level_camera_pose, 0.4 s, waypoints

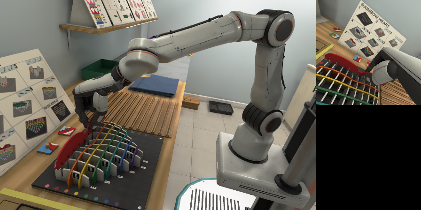R -180 374 536, -9 100 0, -96 -9 28, 0, tips 21 57 176, 23 77 177, 9 64 89, -15 60 80, -31 59 73. Base. Camera 1302, 5 46 89, 99 -12 0
R455594384491600500404491528000t500500500i500500500m500500500r500500500l500500500 B500500500

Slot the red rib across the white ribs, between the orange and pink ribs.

R455600384508600497405509528000t501513496i502488496r501500500l501500500
